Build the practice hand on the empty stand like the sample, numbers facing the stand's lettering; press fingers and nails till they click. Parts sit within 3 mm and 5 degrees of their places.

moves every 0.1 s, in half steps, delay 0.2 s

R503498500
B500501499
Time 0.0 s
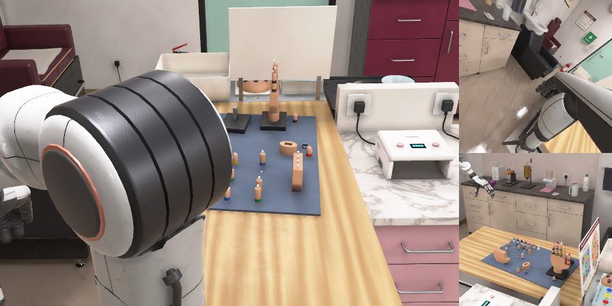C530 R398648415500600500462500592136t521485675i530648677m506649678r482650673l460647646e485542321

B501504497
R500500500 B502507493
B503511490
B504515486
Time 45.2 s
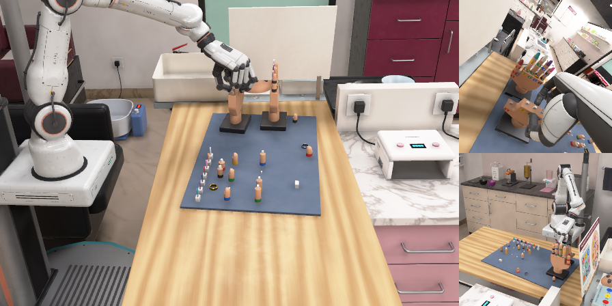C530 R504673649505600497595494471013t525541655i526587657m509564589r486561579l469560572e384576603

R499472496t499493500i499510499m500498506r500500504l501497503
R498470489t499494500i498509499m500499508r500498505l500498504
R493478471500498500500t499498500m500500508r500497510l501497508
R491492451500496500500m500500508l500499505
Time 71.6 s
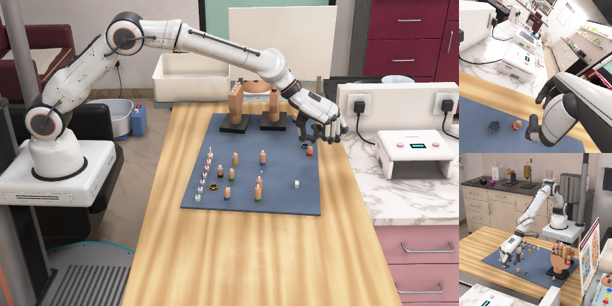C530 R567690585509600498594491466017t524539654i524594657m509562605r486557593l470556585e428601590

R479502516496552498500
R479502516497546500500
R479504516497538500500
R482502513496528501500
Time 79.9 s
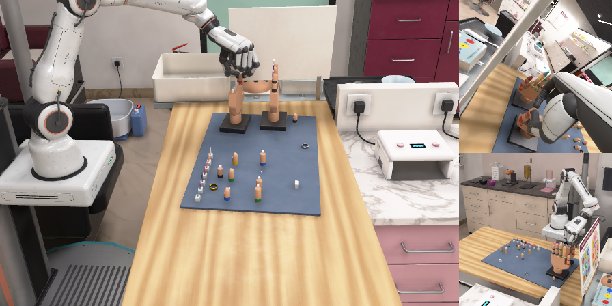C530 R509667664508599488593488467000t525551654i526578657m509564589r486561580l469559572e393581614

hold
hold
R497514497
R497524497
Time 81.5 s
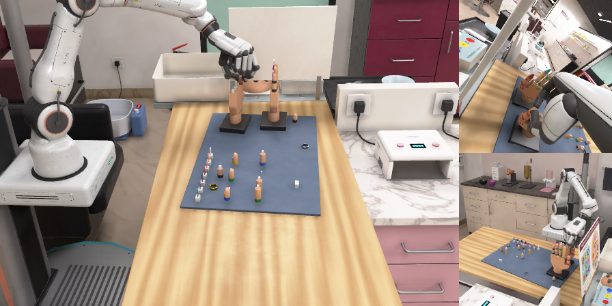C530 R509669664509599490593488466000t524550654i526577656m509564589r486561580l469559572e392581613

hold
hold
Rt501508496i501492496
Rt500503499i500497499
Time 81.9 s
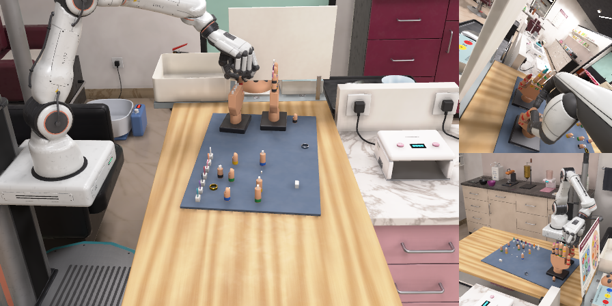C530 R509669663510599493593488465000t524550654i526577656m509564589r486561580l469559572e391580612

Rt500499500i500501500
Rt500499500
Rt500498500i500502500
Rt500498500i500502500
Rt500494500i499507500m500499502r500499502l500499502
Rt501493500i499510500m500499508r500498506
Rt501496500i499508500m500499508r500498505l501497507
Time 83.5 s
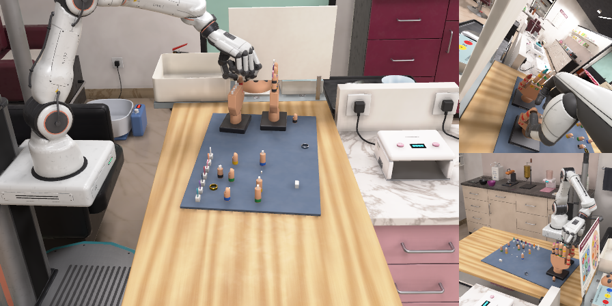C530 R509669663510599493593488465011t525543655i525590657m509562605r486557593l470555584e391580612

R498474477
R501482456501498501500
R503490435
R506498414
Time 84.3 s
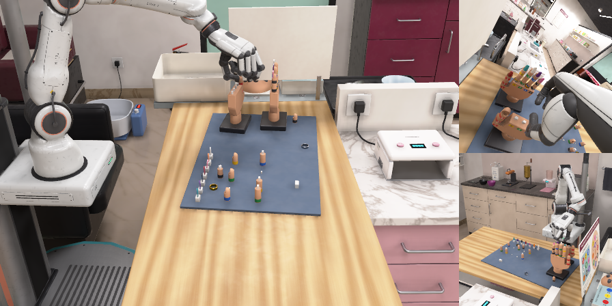C530 R510663644510599494594489467011t525543655i525590657m509562605r486557594l470555584e385576602

R506512393500498500500
R506514393500496500500
R507514391
R509516393500498500500
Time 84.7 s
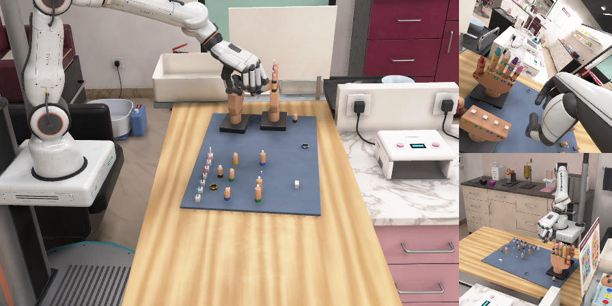C530 R512666620509600495595490469011t525543655i525590657m509562605r486557594l470555584e380574595

R509516393501496499500
R507518391
R507518394499498499500
R507522394500498500500
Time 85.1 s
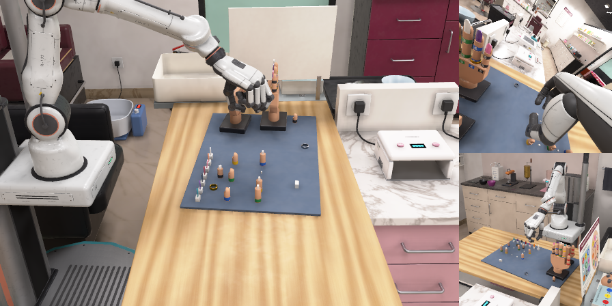C530 R514670597508600497596491472011t525543655i525590657m509562605r486557594l470555584e378574591

R507522394500498500500
R507524394500498500500
R507526397499496499500
R507528403
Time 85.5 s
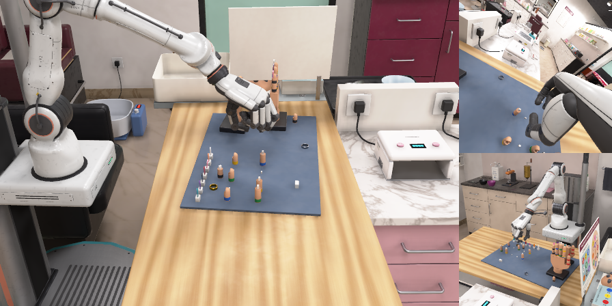C530 R516675574508600498596491474011t525543655i525590657m509562605r486557594l470555584e381574587

R506526411500498500500
R504528427
R502528442
R500520467
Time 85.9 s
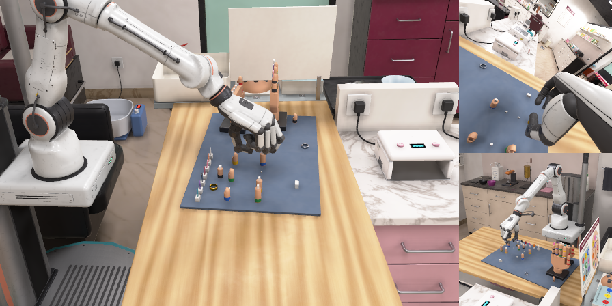C530 R517681552508600498597492476011t525543655i525590657m509562605r486557594l470555584e388576582

R499514484499498499500
R497508494
hold
R499498501
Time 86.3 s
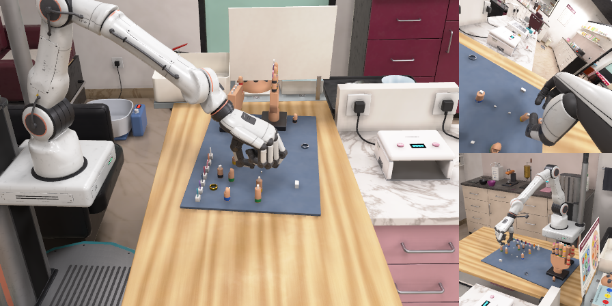C530 R518686543508600498597492477011t525543655i525590657m509562605r486557594l470555584e392578579

hold
hold
hold
hold
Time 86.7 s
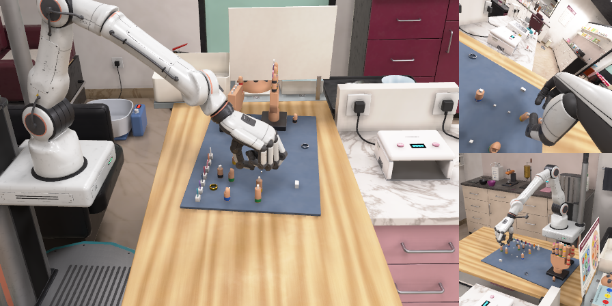C530 R518686543508600498597491477011t525543655i525590657m509562605r486557594l470555584e392578579

hold
hold
hold
R499498501
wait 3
R497502500t500501500
R497504500t500503499i500497499m500500499r500500499l501500499
R497504500t500502500i500497500m499500500r499500500l501500500
R499502501i500498499
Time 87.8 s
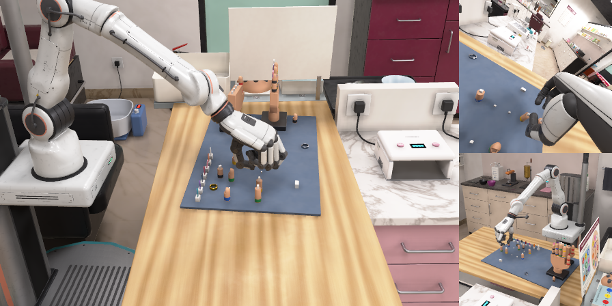C530 R518687543508600498597491477011t525543655i525590657m509562605r486557594l470555584e392578579

R499502501t500505498i501495498m500500497r500500497l500501498
R500502500t500499500i500499500m500500501r501500500l500500501
R499502499t500502499i500497499m500500499r500500499l500500499
R497504500t500500501i500501501m500500502r500500502l500500502
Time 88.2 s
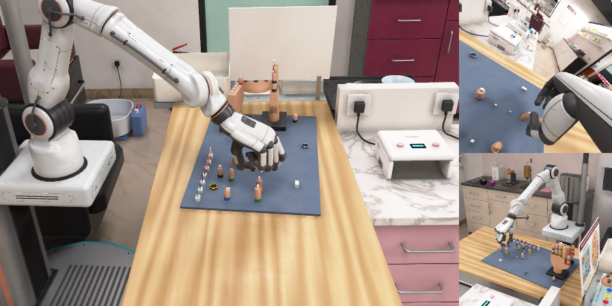C530 R518688544508600498597491477006t525546654i525587656m509562604r486557593l470556584e393578579

R497514500t500502499i500497499m500501500r499500500l501500500
R499522501t500500501i500500501m500501502r500500501l501500501
R497522500
R497518500
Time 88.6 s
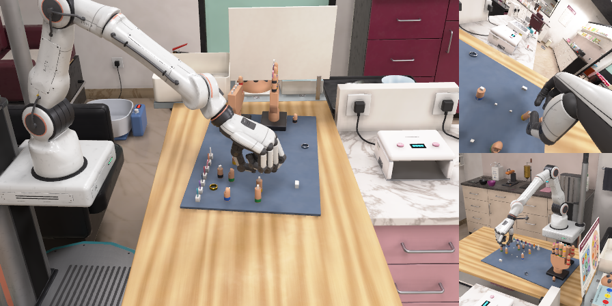C530 R518690543508600498597491477004t525548654i525586656m509561604r486557593l470556584e393578578

R499514499
R500510500
hold
hold
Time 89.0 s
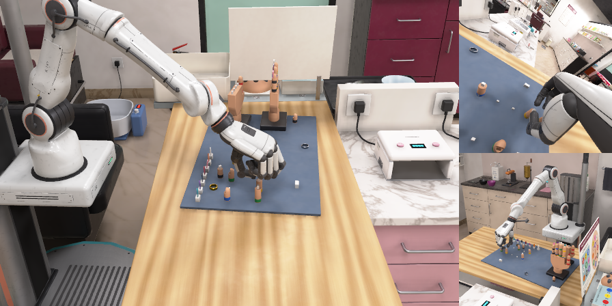C530 R518694543508600498597492477005t525547655i525586657m509562605r486557593l470555585e395579578

hold
Rt499505500i500495500
hold
Rt500504500i500495500
Rt501503500i501495500
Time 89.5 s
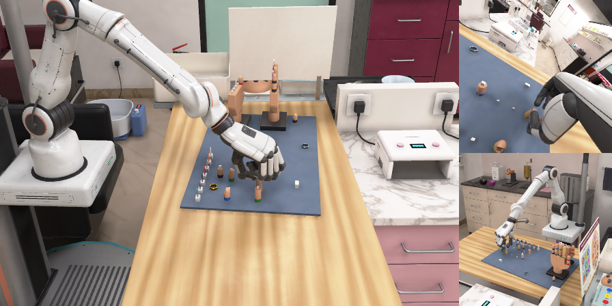C530 R518695543508600498597491477001t524550655i525583657m509562605r486557594l470555585e396579577

Ri501494500
Rt500503500i501494500
Rt500504500
Rt500502499i500498498
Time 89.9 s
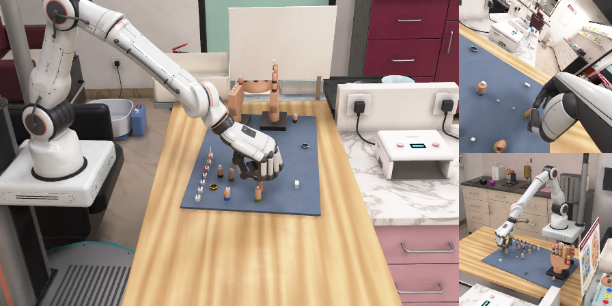C530 R518695543508600498597491477000t525554655i526578657m509562605r486557594l470555585e396579577

Rt501505496i501494495m500500496r500501497l500501497
Rt502509494i502490493r500500496l501500496
R497494500m500500495r500500496l501501496
R497486500t501510495m500500495r500500496l501501496
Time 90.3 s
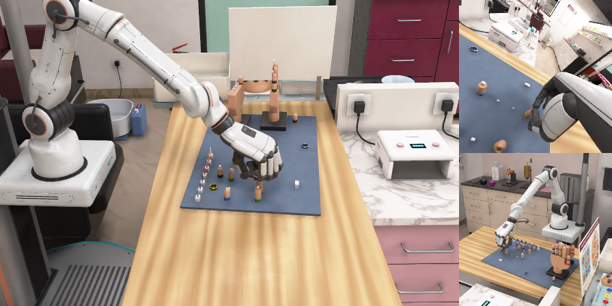C530 R518695543508600498597491477000t525555654i527576656m509562603r486558592l470556583e396579577

R497474503i501490495r500500496
R497460508m500500496r500501496l500501497
R496452525500502500500i502490495m500500496r500501496l500501497
R495452545
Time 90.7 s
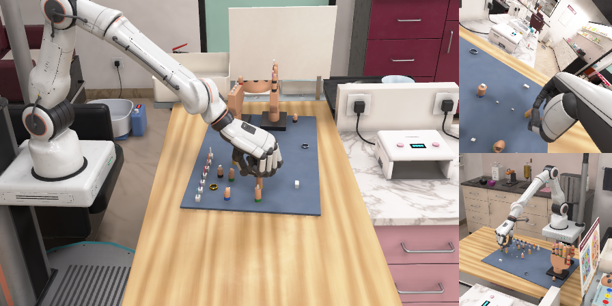C530 R518691544508600498597491477000t524555654i526576656m509562597r486557586l470557578e394579578

R491452565499502501500m500500496r499501496l500501497
R487454581499502501500
R487456593500502500500m500501496r499501497l500501497
R488460594r500502498
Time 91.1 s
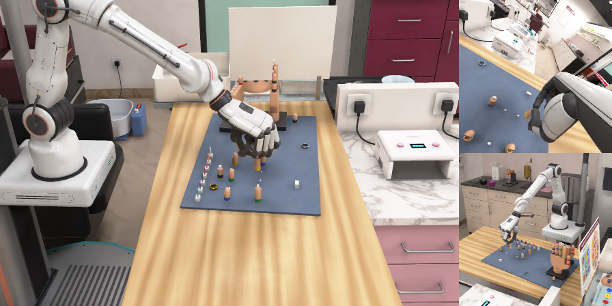C530 R517681555508600497597491476000t524555654i527576656m509563592r486559582l469559574e388576582

R486462596501502501500
R486466596501504501500
R488468597
R488470600501502501500
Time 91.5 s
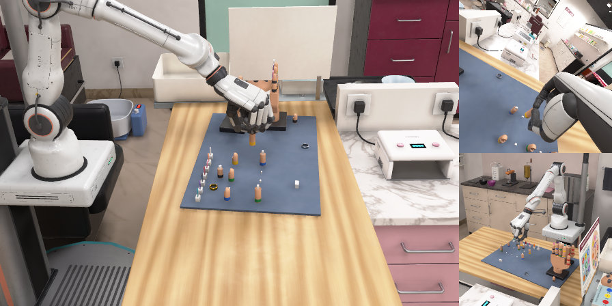C530 R514672576509600497596491474000t524555654i527576656m509563589r486560579l469559572e380574587

R488468600501502501500
R486472598501502501500
R486472598503502500500
R486472598503502500500
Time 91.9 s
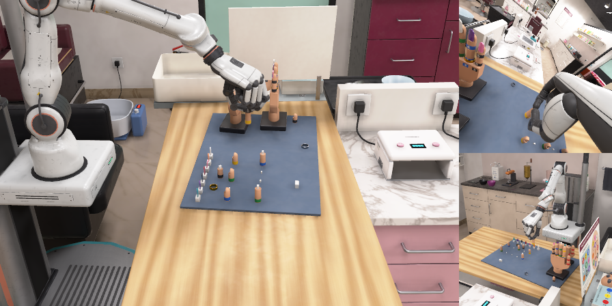C530 R512666598508600497596491472000t524555654i527576656m509563589r486560579l469559572e376573590

R486474598501502501500
R488476597501502501500
R488478597501502501500
R486478598501502501500
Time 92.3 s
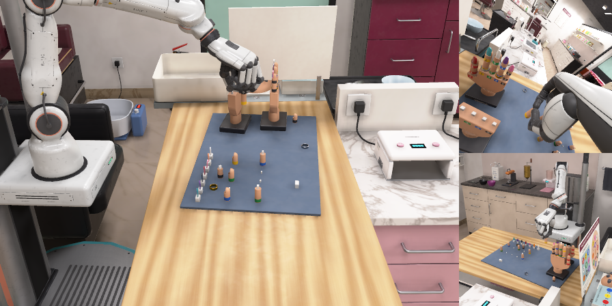C530 R510660620509600497595491470000t524555654i527576656m509563589r486560579l469559572e376573593

R488478597501502501500
R487480590
R489484577
R491488562503502500500
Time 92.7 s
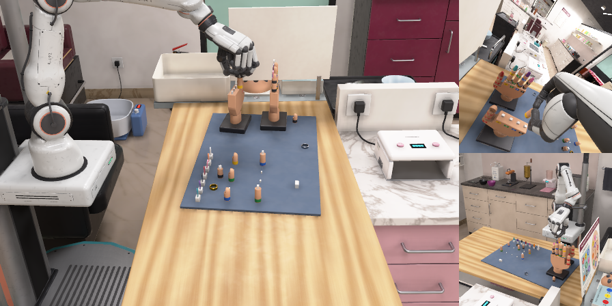C530 R507656642508600497594491468000t524555654i527576656m509563589r486560579l469559572e380574598

R493494544
R496496528501500501500
R496498514
hold
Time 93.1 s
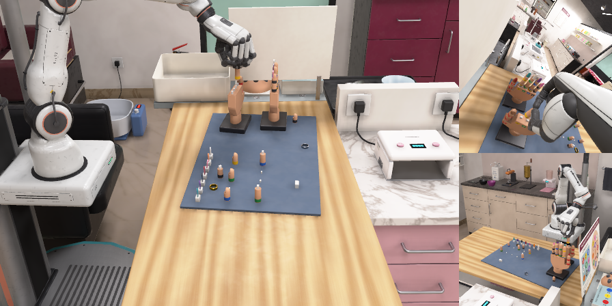C530 R506654655508600497594491467000t524555654i527576656m509563589r486560579l469559572e383576603

hold
hold
R499498499
hold
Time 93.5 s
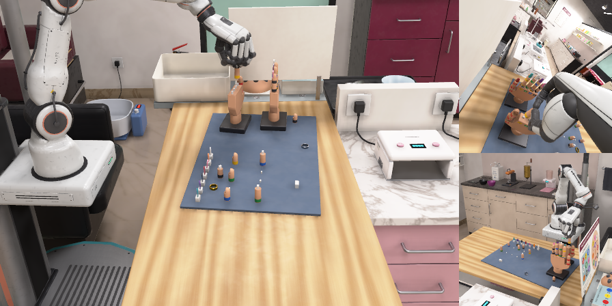C530 R505654656507600497594492467000t524555654i527576656m509563589r486560579l469559572e384576604

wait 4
R499498496
hold
hold
hold
R497506497501502499500
R497514497503506497500
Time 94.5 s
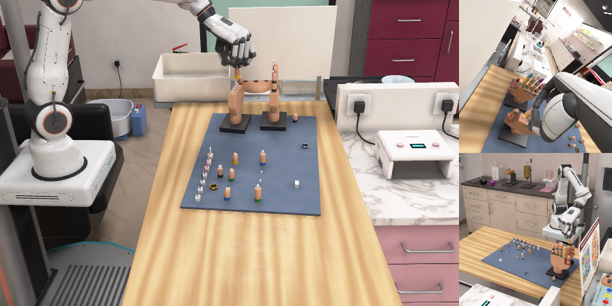C530 R506654656507600497594492467000t524555654i527576656m509563589r486560579l469559572e384576604

R499518499
R499516499
R499512499
R499508499499500499500
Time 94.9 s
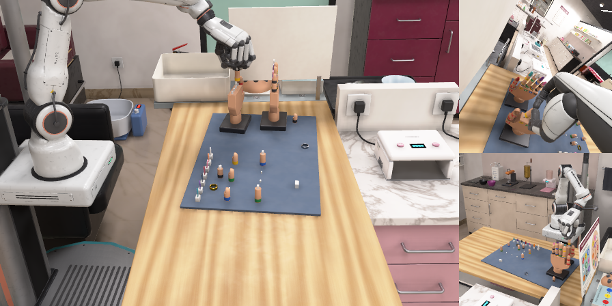C530 R506657656508600498593492464000t524555654i527576656m509563589r486560579l469559572e384576604

R500506503496500501500
R500506506493500501500
R501508507491500502500
R501508507491500502500
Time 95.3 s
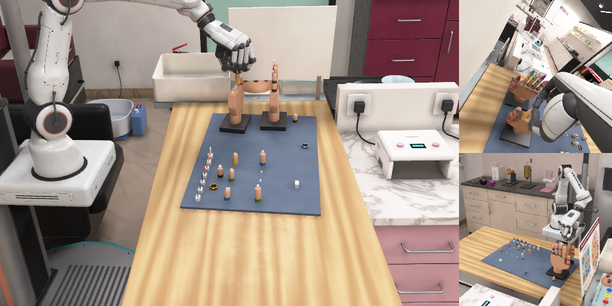C530 R506659656508600497593491464000t524555654i527576656m509563589r486560579l469559572e385577605

R501508504
hold
hold
R496514496
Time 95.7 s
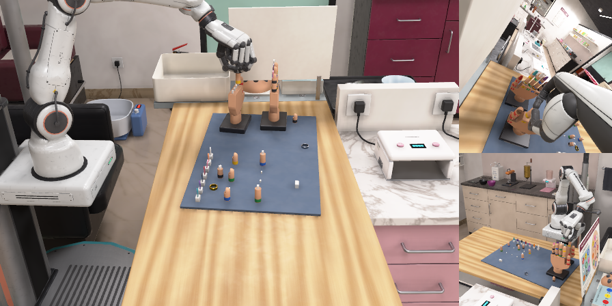C530 R506660658507599492593490465000t524555654i527576656m509563589r486560579l469559572e388578608

R496524496
R499530496
R497536494
R497534494
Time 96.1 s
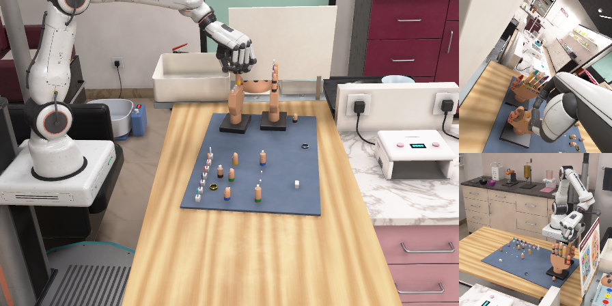C530 R506661658508599492593490465000t524554653i527576656m509563589r486560579l469559572e388578608

hold
R497518497
R497508497
R497502494501500501500
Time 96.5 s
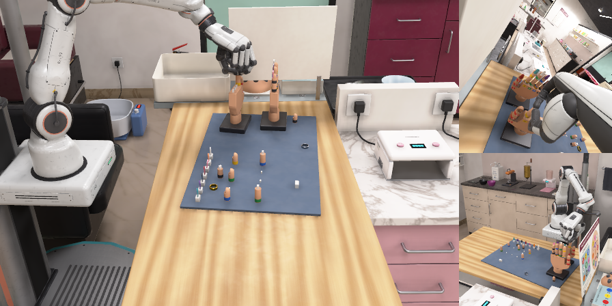C530 R506662658508599493593490465000t524554652i527576655m509563589r486560579l469559572e388578608

R496496490504500499500
R495494486507498499500
R494494487509494498500
R495496491
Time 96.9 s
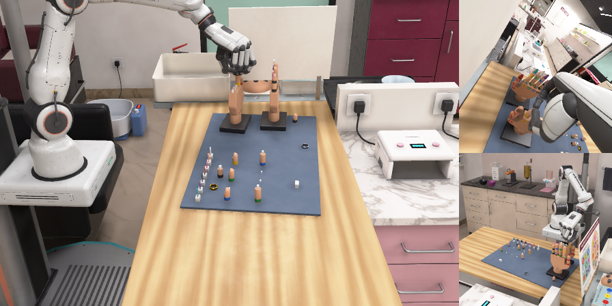C530 R506662657508600495593491465000t524554654i527575656m509563589r486560579l469559572e387578607

hold
hold
Rt501508497i501492496
Rt500503499i500497499
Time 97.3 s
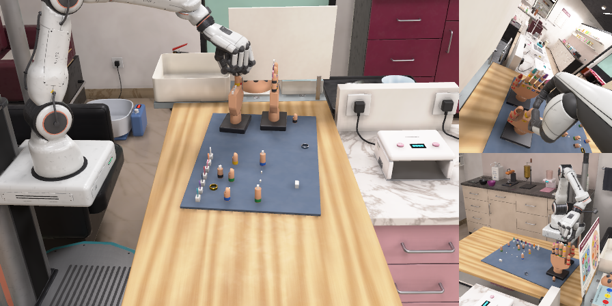C530 R505661656509600498594491467000t524555654i527575656m509563589r486560579l469559572e384576604

R500496497t500499500i500501500
Rt500498500
Rt500498500i500502500
Rt500498500i500503500
Rt500495500i499507500m500499502r500499502l500499502
Rt500489500i498512500m500499508r500496504
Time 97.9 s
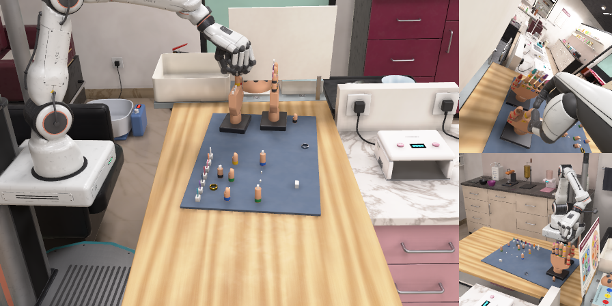C530 R506661656509600498594491467000t524552654i526577657m509563589r486560579l469559572e384576604

Rt500485500i498516500m500499508r500498508l501497507
Rt499486502i498514500m500500509r500499506l501498505
Rt500493501m500500508r500500504l502497505
Rt500498500m500500506r500500503l501498504
